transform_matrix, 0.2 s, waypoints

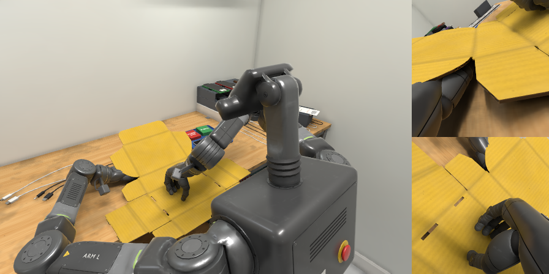R 412 39 837, 1 1 -100, 98 17 1, 33, tips 15 23 124, 21 71 125, 4 72 125, -13 72 122, -27 74 109. L 596 87 777, 0 -42 -91, -2 90 -42, 29, tips 55 -104 74, 27 -143 97, 4 -153 102, -18 -145 98, -40 -123 85. Base. Camera -114 388 1384, 66 -58 -47, -65 -76 3
right matrix: -0.173 0.985 0.005 0.412 0.985 0.173 0.007 0.039 0.006 0.006 -1.000 0.837; gripper: 0.033; thumb: 0.015 0.023 0.124; index: 0.021 0.071 0.125; middle: 0.004 0.072 0.125; ring: -0.013 0.072 0.122; little: -0.027 0.074 0.109
left matrix: -1.000 -0.021 0.003 0.596 -0.020 0.905 -0.425 0.087 0.006 -0.425 -0.905 0.777; gripper: 0.029; thumb: 0.055 -0.104 0.074; index: 0.027 -0.143 0.097; middle: 0.004 -0.153 0.102; ring: -0.018 -0.145 0.098; little: -0.040 -0.123 0.085
base: 0.000 0.000 0.000

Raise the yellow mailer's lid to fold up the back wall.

right matrix: -0.178 0.984 0.009 0.410 0.984 0.178 0.003 0.038 0.001 0.009 -1.000 0.827; gripper: 0.034; index: 0.022 0.072 0.125; middle: 0.004 0.072 0.126
left matrix: -1.000 -0.024 0.005 0.589 -0.023 0.906 -0.423 0.086 0.005 -0.423 -0.906 0.792; gripper: 0.028
